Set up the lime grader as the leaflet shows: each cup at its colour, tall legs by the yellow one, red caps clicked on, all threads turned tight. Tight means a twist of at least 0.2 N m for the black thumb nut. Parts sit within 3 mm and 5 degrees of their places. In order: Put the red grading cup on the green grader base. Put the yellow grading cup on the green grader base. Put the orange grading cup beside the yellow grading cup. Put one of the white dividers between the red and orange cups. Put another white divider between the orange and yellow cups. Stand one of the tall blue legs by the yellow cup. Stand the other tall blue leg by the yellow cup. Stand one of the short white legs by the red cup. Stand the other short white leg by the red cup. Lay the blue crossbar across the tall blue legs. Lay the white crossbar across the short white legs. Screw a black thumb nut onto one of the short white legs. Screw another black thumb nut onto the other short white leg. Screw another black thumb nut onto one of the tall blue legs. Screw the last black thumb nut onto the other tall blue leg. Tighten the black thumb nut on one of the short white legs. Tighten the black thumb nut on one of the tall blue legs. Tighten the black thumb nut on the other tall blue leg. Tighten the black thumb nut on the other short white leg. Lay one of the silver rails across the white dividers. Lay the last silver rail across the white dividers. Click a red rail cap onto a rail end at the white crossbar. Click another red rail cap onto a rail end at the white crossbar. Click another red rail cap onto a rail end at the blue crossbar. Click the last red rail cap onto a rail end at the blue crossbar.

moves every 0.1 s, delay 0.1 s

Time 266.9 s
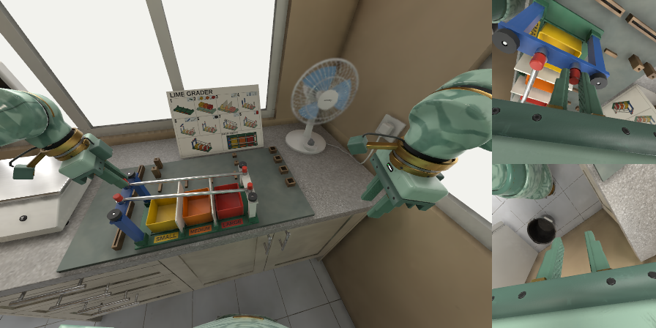C544 R569579298501600500520500598031e630537263 L418587321523597512453500588015e365539255

L500498499500500500510
hold
hold
hold
R500499500500500500539 L500495500
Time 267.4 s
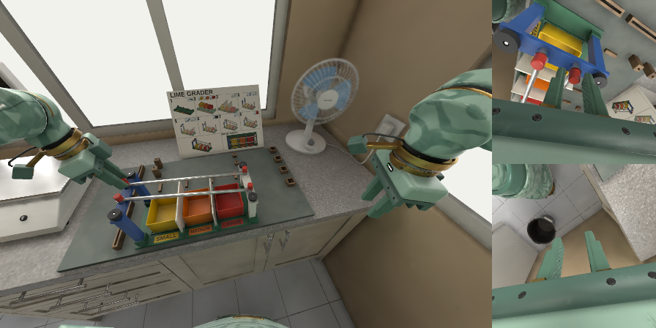C544 R569579298501600500520500598031e630537264 L418587321523597512453500588025e365539255

R500496500 L500487500
R500496499 L495481502499500501540
R500498499 L486479505499500503540
L472483511498500505537
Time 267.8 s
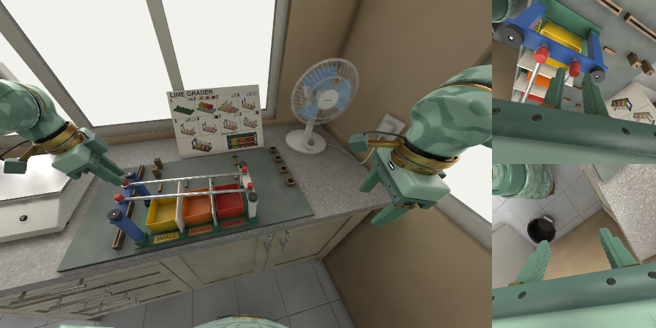C544 R569578298501600500520500598070e630536264 L417582322522597511453500588033e365538256

L458492518496500507500
L449498522495500508500
Re500500501 L443500524495500509500e505495514
L444501522496499510500e506494515
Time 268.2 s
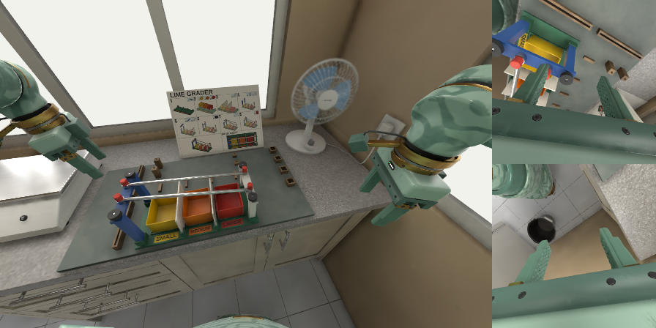C544 R568578298501600500520500598070e630536264 L401577328514599506453501589070e367537259

L448500521497499510500
L458500517497500508500
L471500511498500506500
L484500506
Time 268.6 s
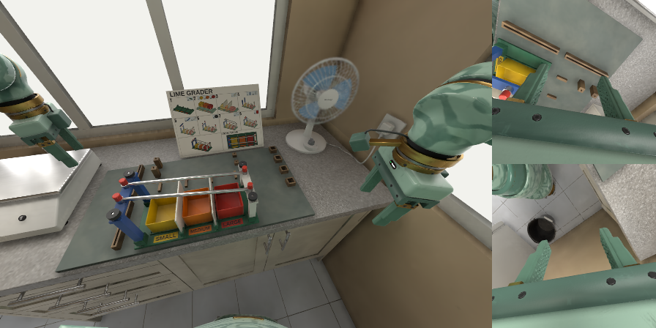C544 R568577297501600500520500598070e630536263 L380577336502600500453501588070e370534266

L494500502500500502500
hold
hold
hold
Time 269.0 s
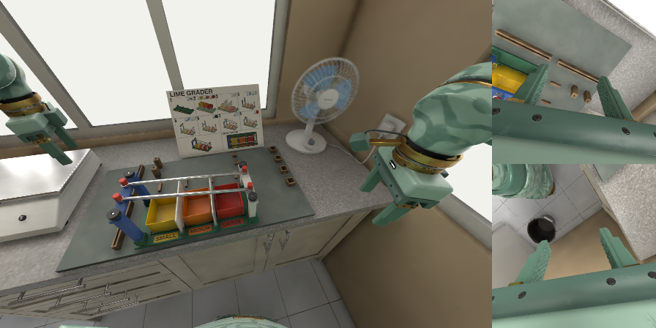C544 R568577297501600500520500598070e630536263 L376577338499600499453500588070e371534268

hold
hold
hold
hold
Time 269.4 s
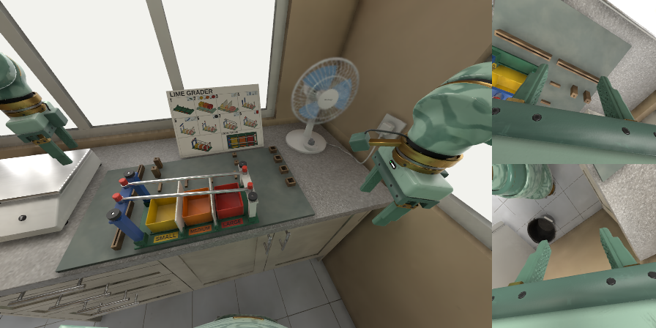C544 R568577297501600500520500598070e630536263 L376577338499600499453500588070e371534267

hold
hold
hold
hold
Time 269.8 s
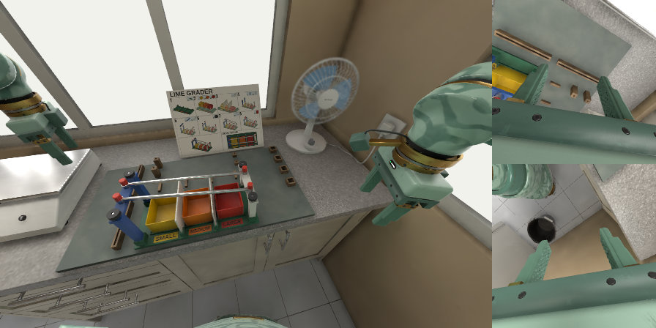C544 R568577297501600500520500598070e630536263 L376577338499600499453500588070e370534267

done
